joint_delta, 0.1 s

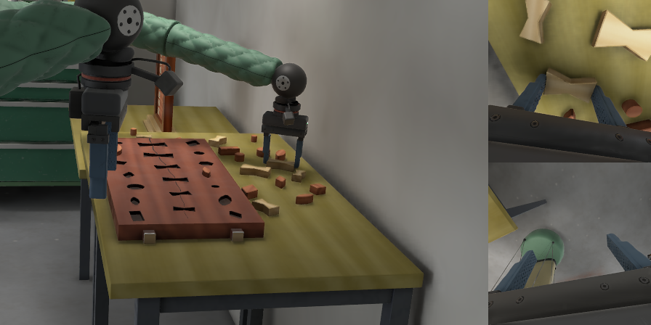R joints 96 89 -77 132 -77 103 -135, 493 -465 233, 0 0 -100, 0 -100 0, 110. L joints 88 59 -98 87 89 -80 -77, 840 491 -11, 0 0 -100, -97 26 0, 70. Torso joints 628. Base. Camera 605 -1499 568, 7 96 -28, 100 -5 8

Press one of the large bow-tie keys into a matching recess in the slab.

L503501502502501494500490 B500500500
